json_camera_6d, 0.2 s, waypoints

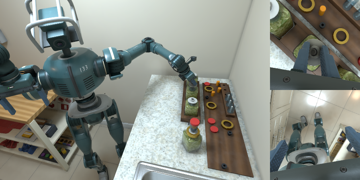R -393 61 589, 11 78 61, -95 26 -16, 110. L 363 -49 981, 62 51 59, 27 57 -78, 21. Base. Camera 761, -11 -78 -61
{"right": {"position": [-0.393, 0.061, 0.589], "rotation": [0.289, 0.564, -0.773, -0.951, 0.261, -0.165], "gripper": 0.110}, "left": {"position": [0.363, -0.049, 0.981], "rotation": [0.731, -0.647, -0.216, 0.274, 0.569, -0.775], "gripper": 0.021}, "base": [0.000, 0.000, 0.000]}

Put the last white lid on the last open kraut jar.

{"right": {"position": [-0.393, 0.061, 0.588], "rotation": [0.289, 0.564, -0.773, -0.951, 0.261, -0.165], "gripper": 0.110}, "left": {"position": [0.365, -0.041, 0.988], "rotation": [0.731, -0.648, -0.216, 0.276, 0.570, -0.774], "gripper": 0.011}, "base": [0.001, 0.000, 0.000]}
